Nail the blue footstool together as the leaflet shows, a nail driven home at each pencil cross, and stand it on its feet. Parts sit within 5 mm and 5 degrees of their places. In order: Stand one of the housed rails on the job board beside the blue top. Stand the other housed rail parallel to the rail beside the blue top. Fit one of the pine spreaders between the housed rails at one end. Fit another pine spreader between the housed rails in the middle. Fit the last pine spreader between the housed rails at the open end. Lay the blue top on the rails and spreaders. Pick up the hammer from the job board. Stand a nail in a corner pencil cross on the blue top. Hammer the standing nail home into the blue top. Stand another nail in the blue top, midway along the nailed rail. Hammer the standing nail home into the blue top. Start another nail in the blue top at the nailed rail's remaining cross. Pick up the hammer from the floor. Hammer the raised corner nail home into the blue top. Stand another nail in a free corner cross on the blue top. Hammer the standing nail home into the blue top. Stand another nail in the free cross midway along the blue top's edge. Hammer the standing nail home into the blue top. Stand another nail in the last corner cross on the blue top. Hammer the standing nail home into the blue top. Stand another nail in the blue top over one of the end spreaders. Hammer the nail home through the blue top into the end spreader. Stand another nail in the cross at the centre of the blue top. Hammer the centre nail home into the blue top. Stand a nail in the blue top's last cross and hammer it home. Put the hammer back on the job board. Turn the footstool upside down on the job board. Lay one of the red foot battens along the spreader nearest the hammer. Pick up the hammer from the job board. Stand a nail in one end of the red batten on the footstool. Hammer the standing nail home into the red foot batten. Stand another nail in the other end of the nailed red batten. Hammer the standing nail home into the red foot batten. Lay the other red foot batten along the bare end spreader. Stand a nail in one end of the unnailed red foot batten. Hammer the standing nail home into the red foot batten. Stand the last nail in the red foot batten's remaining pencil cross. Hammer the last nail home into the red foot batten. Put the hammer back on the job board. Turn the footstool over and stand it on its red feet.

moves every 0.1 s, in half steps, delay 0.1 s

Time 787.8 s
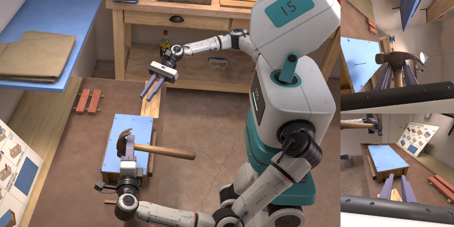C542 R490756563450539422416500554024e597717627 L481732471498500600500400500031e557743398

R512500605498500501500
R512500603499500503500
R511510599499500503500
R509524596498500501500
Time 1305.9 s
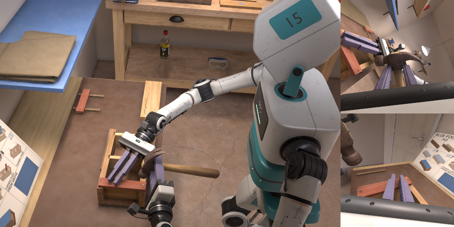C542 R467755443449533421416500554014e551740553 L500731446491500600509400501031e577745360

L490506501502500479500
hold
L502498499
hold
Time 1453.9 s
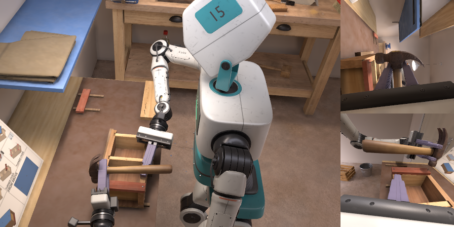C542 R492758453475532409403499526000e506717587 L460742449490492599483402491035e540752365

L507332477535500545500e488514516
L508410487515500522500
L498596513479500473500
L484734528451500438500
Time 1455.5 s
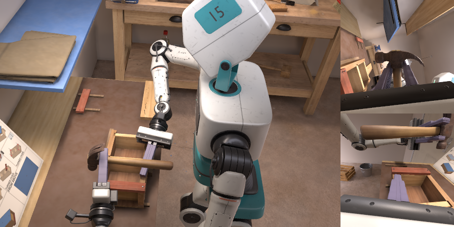C542 R492758454475532408403499526000e506717588 L462723447492478597502402478030e539753366

L494596508481500474500e505492490
L507368481524498536500e495508510
L510332478533500546500e488512514
L508410487515500522500
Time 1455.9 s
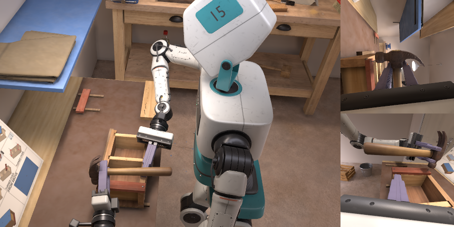C542 R492758453475532408403499526000e506717588 L461725447492478597500402478030e539754367

L495598512479500473500
L484736528451500438500
L495596510481500474500e506492492
L509370482522498537500e493502504
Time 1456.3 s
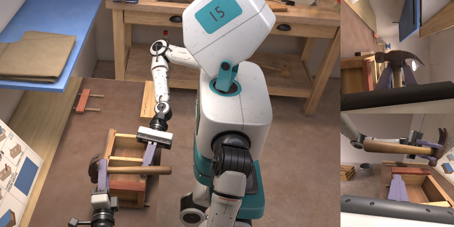C542 R492758453475532409403499526000e506717587 L460743449490492599483402490034e540753365

L509366481513500540500e490488488
L509476495471500515500
L505544503463500497500
L500522500484500497500
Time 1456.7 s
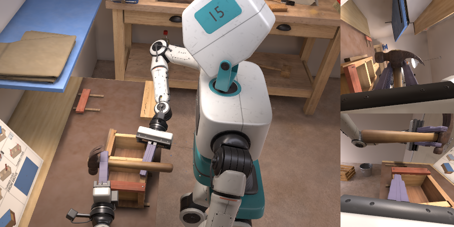C542 R492758453475532408403499526000e506717588 L462730447492497600501400497030e539747360

hold
hold
L518480463497500549500
L533464431493500597500
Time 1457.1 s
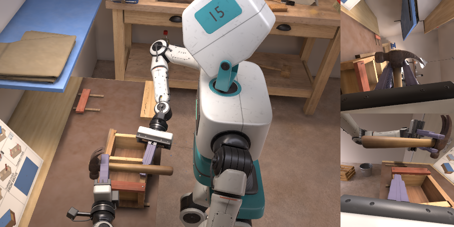C542 R492758453475532408403499526000e506717588 L463731447492500600504400500030e541747360

L535464430491500612500
L525474448492502614500e515526522
L519480460492502614500
L517482467492500606500
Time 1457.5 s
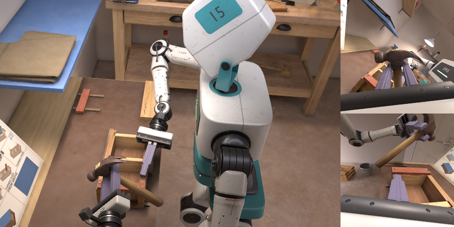C542 R492758453475532408403499526000e506717588 L469725433492500600578437506030e545752364

L510488480496500566500
L502494493499500523511
hold
hold
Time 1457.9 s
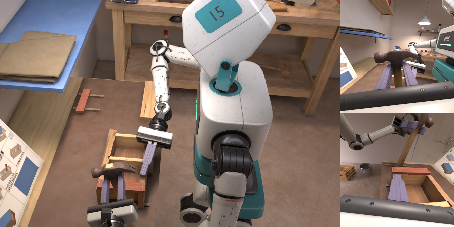C542 R492758453475532408403499526000e506717588 L471723429492500600596473508030e544755367

hold
L500498500500500500460
L500498500500500500460
L500498500500500500460
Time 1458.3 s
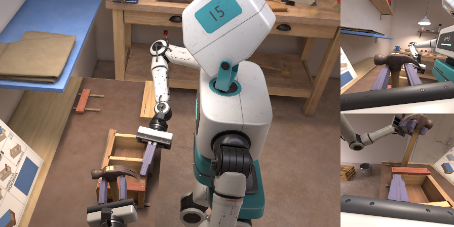C542 R492758453475532408403499526000e506717588 L471723429492500600596473508041e544755367

hold
L500500500500500500461
hold
L499500503502500493500
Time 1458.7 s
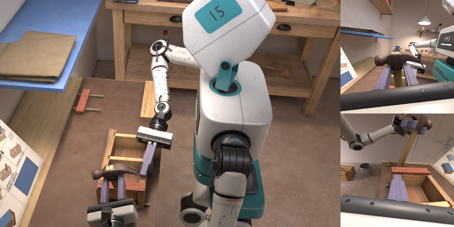C542 R492758453475532408403499526000e506717588 L471723429492500600596473508033e545755367

L492504515506500452500
L484512528507500410500e501472470
L480518538509500390500e497466465
L476520543510500388500e491468471
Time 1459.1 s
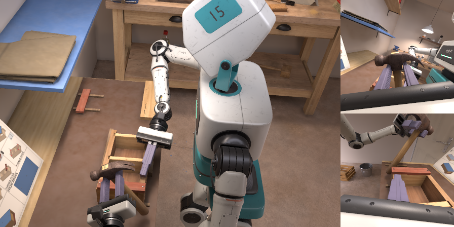C542 R492758453475532408403499526000e506717588 L469725434492500600574433506032e545750362

L469528560510500388500
L464532570508500394500
L475522548505498436500
L490506516502498479500
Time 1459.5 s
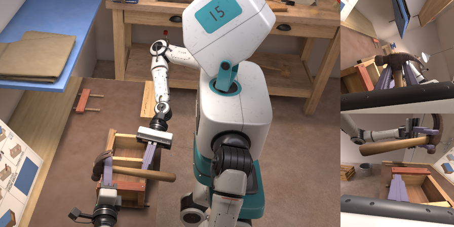C542 R492758453475532408403499526000e506717587 L463731447492500600504400500032e539747360

hold
L500498500500500500500
hold
L498492501505500503500
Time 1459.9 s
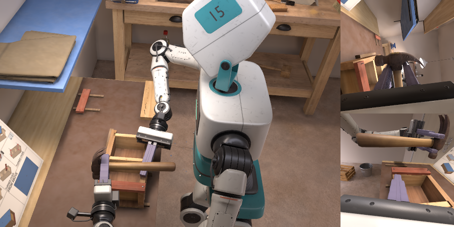C542 R492758453475532408403499526000e506717587 L462731447491500600500400500032e539747360

L494456495530502509500
L493424492553504515500
L494442494539502511500
L497502503510500497500
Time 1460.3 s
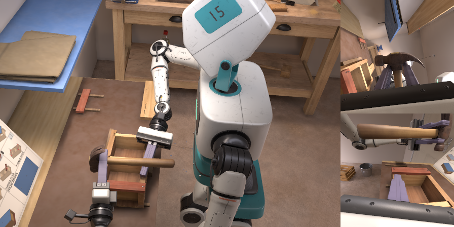C542 R492758453475532408403499526000e506717588 L461721446494474596508404474032e538755369

L490642520471500463500e515488481
L486734528452500440500e513482475
L497550503492500488500e505496494
L510358480527500540500e492510513
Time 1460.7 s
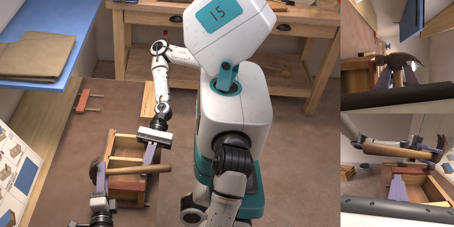C542 R492758453475532408403499526000e506717587 L460742449490490599490401489032e539753366

L509334481534500542500e486514517
L506444494508500512500e494500502
L493636517472500465500e514488483
L484732524453500439500e512484479
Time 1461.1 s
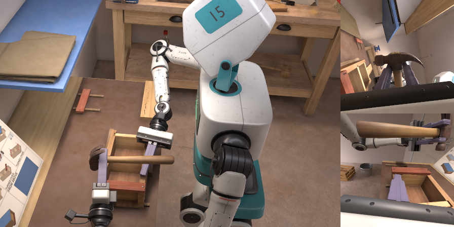C542 R492758454475532408403499526000e506717588 L460733448491484598497401484032e539754367

L497548503494500487500e505498496
L511358482527500540500
L508334479534500542500
L506444492508500512500
